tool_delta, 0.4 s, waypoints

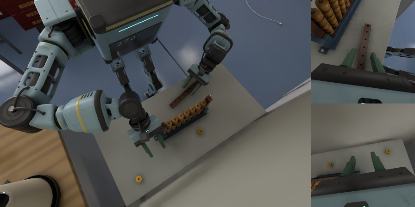R -5 616 76, 38 73 -56, -83 0 -56, 46. L 160 735 387, -46 78 -42, -67 0 74, 46. Base. Camera 1595, -1 92 39, 100 1 0

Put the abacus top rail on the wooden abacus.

R453610607502498498500 L500500501500500500500 B500500500
